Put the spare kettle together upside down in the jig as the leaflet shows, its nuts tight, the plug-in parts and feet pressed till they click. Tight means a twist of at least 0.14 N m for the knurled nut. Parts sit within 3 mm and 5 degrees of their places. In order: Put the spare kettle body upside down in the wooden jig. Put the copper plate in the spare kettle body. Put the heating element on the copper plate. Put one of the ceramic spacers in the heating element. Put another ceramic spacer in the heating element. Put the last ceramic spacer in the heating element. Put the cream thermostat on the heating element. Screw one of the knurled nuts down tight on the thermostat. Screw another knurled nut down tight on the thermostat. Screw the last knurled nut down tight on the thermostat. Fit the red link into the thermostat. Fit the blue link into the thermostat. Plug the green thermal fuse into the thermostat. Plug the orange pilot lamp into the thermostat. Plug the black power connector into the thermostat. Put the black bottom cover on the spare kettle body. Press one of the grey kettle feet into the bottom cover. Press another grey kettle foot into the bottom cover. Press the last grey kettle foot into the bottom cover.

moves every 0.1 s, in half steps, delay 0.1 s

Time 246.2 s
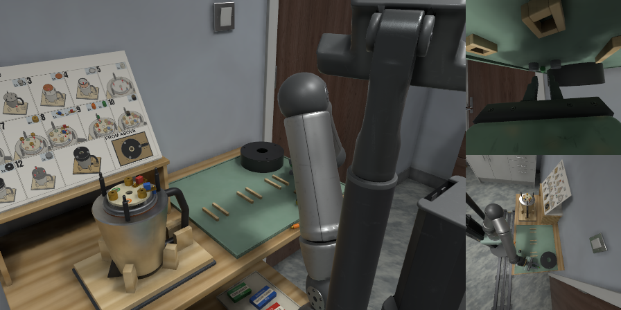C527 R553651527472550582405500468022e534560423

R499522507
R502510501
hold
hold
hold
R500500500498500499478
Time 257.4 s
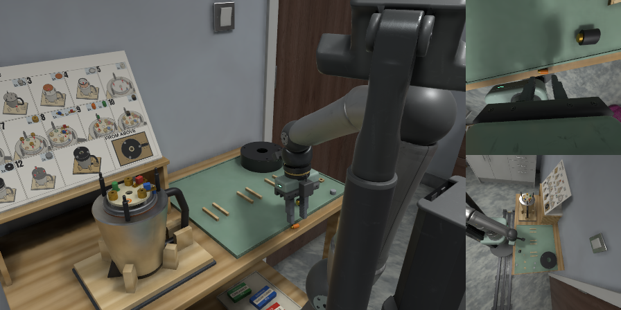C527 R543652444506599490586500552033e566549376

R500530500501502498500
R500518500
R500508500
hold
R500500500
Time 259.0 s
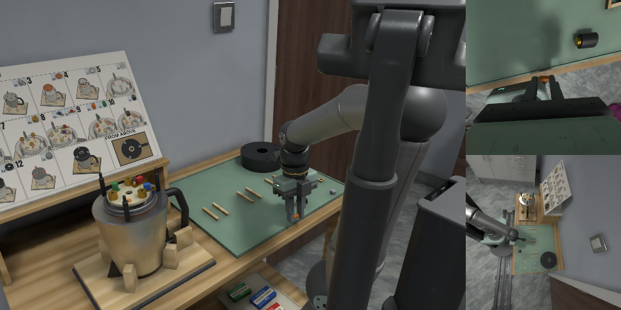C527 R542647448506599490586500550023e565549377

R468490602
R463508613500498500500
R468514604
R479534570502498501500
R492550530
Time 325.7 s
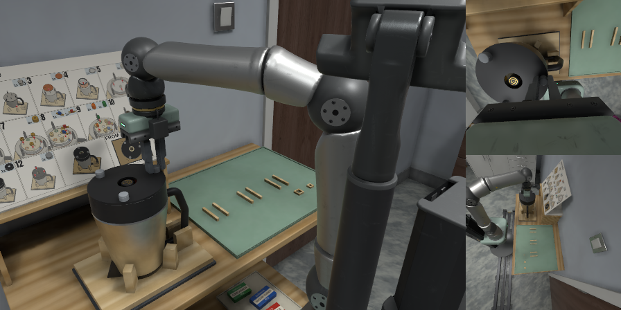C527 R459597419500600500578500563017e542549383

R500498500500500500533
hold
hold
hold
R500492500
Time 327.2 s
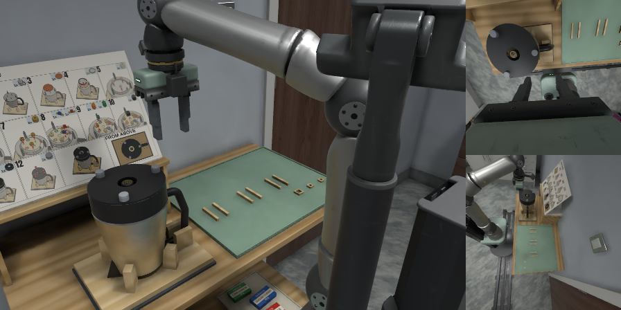C527 R470574413500600500578500563050e548548379

R500500500
hold
hold
hold
hold
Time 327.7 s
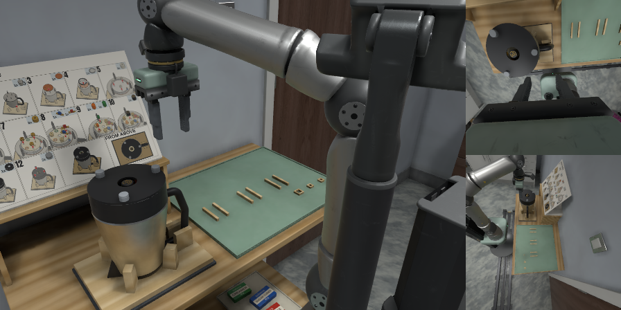C527 R470574413500600500578500563050e548548379

hold
hold
hold
hold
hold
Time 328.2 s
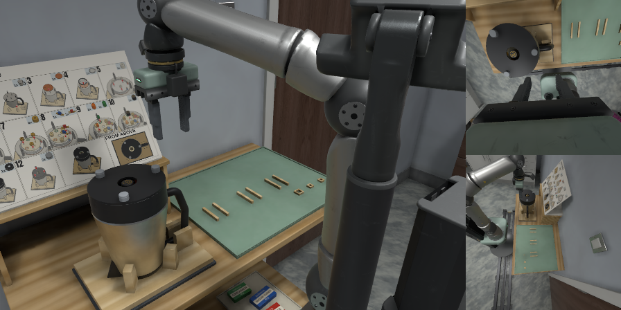C527 R470574413500600500578500563050e547548379

done
